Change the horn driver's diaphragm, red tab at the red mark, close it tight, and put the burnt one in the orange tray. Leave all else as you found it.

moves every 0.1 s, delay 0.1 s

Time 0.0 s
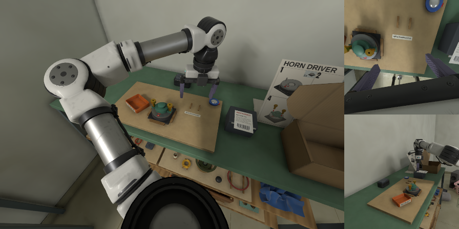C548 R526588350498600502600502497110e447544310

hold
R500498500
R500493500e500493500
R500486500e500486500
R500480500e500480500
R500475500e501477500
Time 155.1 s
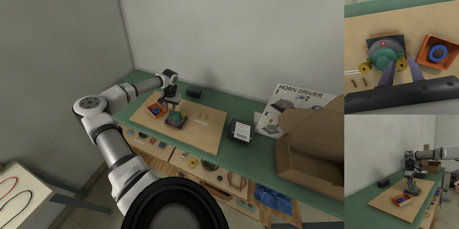C548 R499643383500600500403500526034e441573314

R500500501501438500500
R500500500501438500500
R500500500501438500500
R500500500501437500500
R500500500501437500500
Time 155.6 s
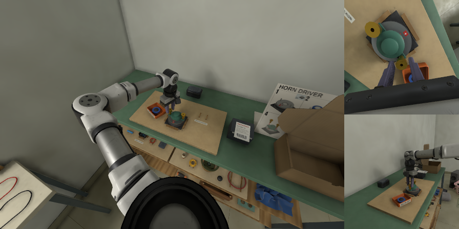C548 R499643383500600500433500426034e442571314

R500500500500438499500
R500500500500438499500
R500500500501438500500
R500499500501438500500
R500499500501438500500e500496499
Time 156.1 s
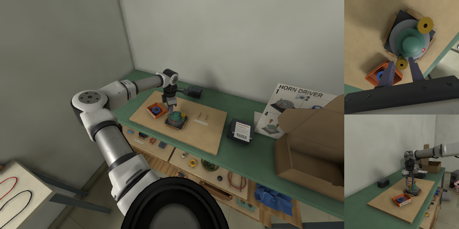C548 R499643383500600500536500407034e442568314

R500500500501437500500
R500501500500437500500
R500500500501438499500
R500499500501438500500
R500499500501438500500
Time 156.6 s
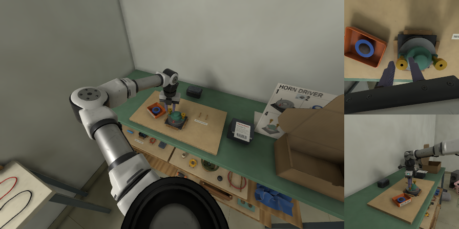C548 R498643383500600500600500491034e443565314

R500500500500438500500
R500500500501438500500
R500500500501437500500
R500500500501437500500
R500500501501438499500
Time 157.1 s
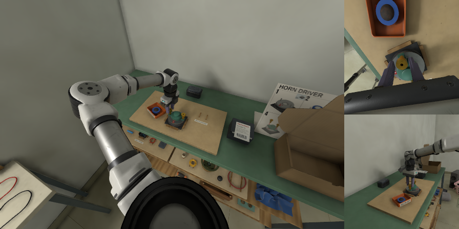C548 R498643383500600500552500585034e445561315

R500500500501438499500
R500500500500438500500
R500499500500442500487e504493501
R500500500500462500500
R500500500
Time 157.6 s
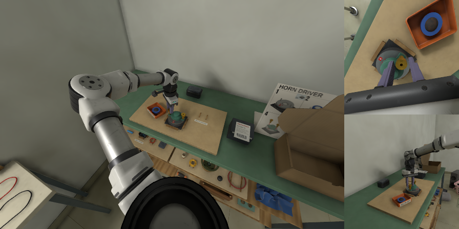C548 R498643383500600500452500588034e447556315

R500500500500497500500
hold
hold
hold
R500500501
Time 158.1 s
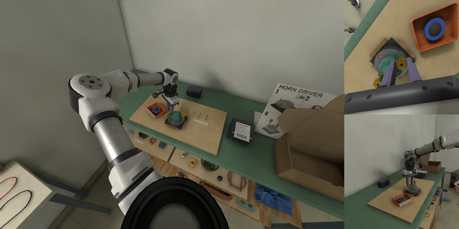C548 R498643383500600500447500585026e447556315

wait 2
R500500501500525500500
R500500501500550500500
R500500500500562500500
R500500500499563500500
R500500500499563500500
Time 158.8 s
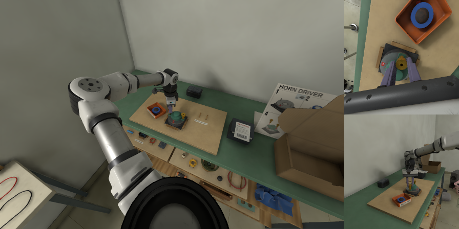C548 R499643383500600500499500600026e445558315

R500500500499562500500
R500500500499562500500
R500500500499562500500
R500500500499563501500
R500500500500563501500
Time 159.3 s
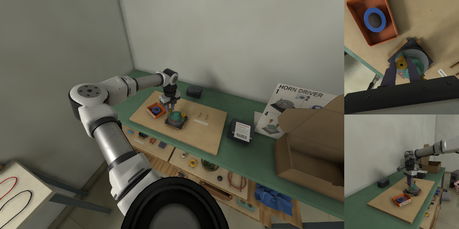C548 R499643383500600500589500546026e444563314

R500500500499562500500
R500501500499562500500
R500501500499563500500
R500501500500563500500
R500501500500562500500
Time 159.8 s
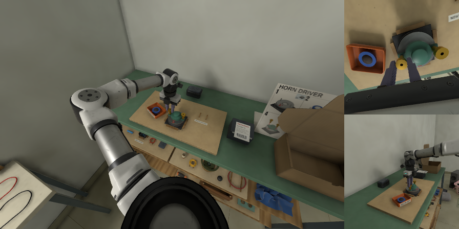C548 R499643383500600500580500441026e443567315

R500501500499562500500
R500501500499562501500
R499501500499563501500
R500501500499563500500
R500501500499562500500
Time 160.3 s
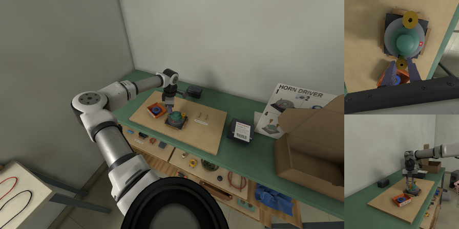C548 R499643383500600500494500400026e442570314

R500501500499562500500
R500501500499562500500
R499501500499563501500
R499501500499563501500
R500501500499562501500
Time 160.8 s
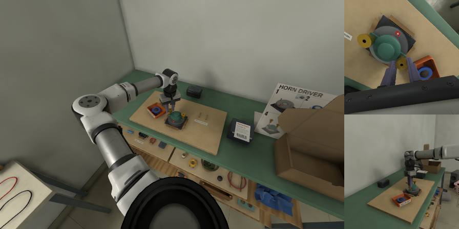C548 R499643383500600500404500471026e441572314

R500501500499558501510
R500501500500538501508
R500501500500516500500
hold
R500500500500496500500
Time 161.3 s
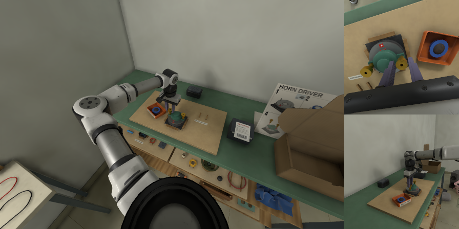C548 R499643383500600500412500547036e441573314

R500499500500475501500
R500499500500452500500
R500500500501440500500
R499501500501438500500
R500500500501438500500e500499500
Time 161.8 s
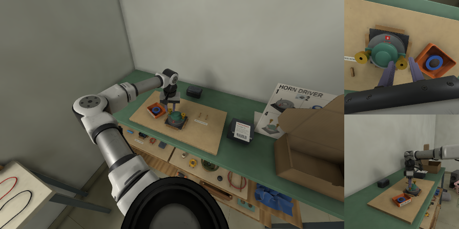C548 R498643383500600500400500494034e441572314

R500499500500437500500
R500500500500437500500
R500500500501438500500
R500500501501438500500
R500500500501438499500
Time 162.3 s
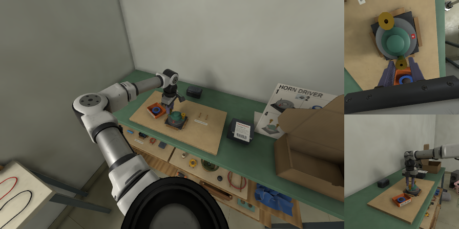C548 R498643383499600500461500408034e442571314

R500500500501438499500
R500500500501438500500
R500500500500437500500
R500500500501437500500
R500500500501438500500
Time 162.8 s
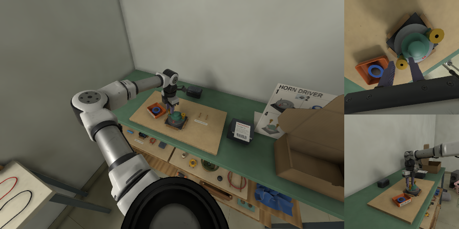C548 R498643383500600500565500424034e442568315

R501500500501438500500
R501499500501438500500
R500499500501438500500
R500500500500438499500
R500500500501437499500
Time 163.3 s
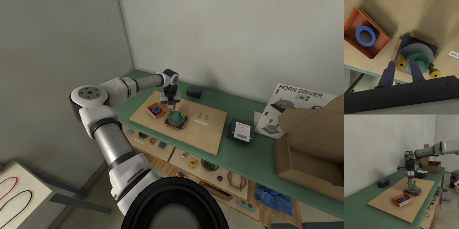C548 R499643383499600500597501523034e444564315

R500500501501437500500
R500500500500438500500
R500500500500438500500
R499499500501438500500e502493500
R500500500501438500500
